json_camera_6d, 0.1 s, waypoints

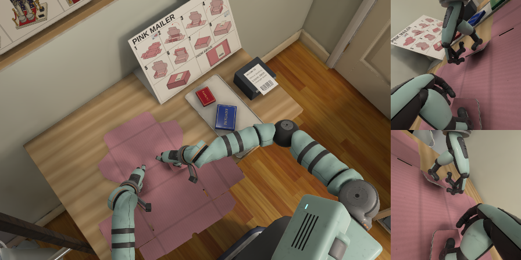R -93 119 1393, -7 31 95, -97 -25 1, 16, tips 16 20 88, 14 61 91, 5 37 63. L -194 180 1371, -2 28 96, -20 94 -27, 16, tips 18 -20 88, 14 -61 91, 5 -36 62. Base. Camera 2222, 0 -37 -93
{"right": {"position": [-0.093, 0.119, 1.393], "rotation": [-0.244, 0.916, -0.317, -0.967, -0.254, 0.010], "gripper": 0.016, "thumb": [0.016, 0.020, 0.088], "index": [0.014, 0.061, 0.091], "middle": [0.005, 0.037, 0.063]}, "left": {"position": [-0.194, 0.180, 1.371], "rotation": [0.980, 0.193, -0.040, -0.197, 0.942, -0.273], "gripper": 0.016, "thumb": [0.018, -0.020, 0.088], "index": [0.014, -0.061, 0.091], "middle": [0.005, -0.036, 0.062]}, "base": [0.000, 0.000, 0.000]}

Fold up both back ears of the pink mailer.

{"right": {"position": [-0.101, 0.136, 1.404], "rotation": [-0.236, 0.903, -0.358, -0.966, -0.258, -0.013], "gripper": 0.018, "thumb": [0.020, 0.018, 0.091], "index": [0.014, 0.060, 0.091], "middle": [0.005, 0.036, 0.062]}, "left": {"position": [-0.177, 0.182, 1.386], "rotation": [0.979, 0.188, -0.077, -0.202, 0.943, -0.266], "gripper": 0.016, "thumb": [0.021, -0.019, 0.090], "index": [0.014, -0.061, 0.091], "middle": [0.005, -0.036, 0.063]}, "base": [0.000, 0.000, 0.000]}
